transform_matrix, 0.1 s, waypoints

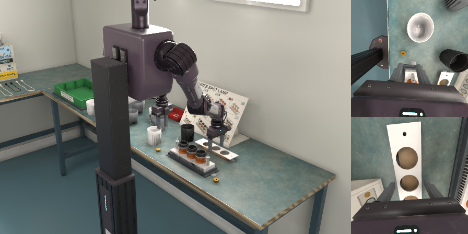R 524 -10 34, 0 0 -100, -100 -1 0, 79. L 315 198 150, 0 0 -100, 100 2 0, 38. Base. Camera -851 -1292 1018, 59 70 -40, 76 -64 0
right matrix: 0.015 -1.000 -0.004 0.524 -1.000 -0.015 0.002 -0.010 -0.002 0.004 -1.000 0.034; gripper: 0.079
left matrix: -0.015 1.000 0.001 0.315 1.000 0.015 -0.002 0.198 -0.002 0.001 -1.000 0.150; gripper: 0.038
base: 0.000 0.000 0.000

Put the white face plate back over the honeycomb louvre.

right matrix: 0.007 -1.000 0.001 0.524 -1.000 -0.007 0.011 -0.009 -0.011 -0.001 -1.000 0.026
left matrix: -0.017 1.000 -0.004 0.315 1.000 0.017 -0.001 0.198 -0.001 -0.004 -1.000 0.149; gripper: 0.037
base: 0.000 -0.001 0.000
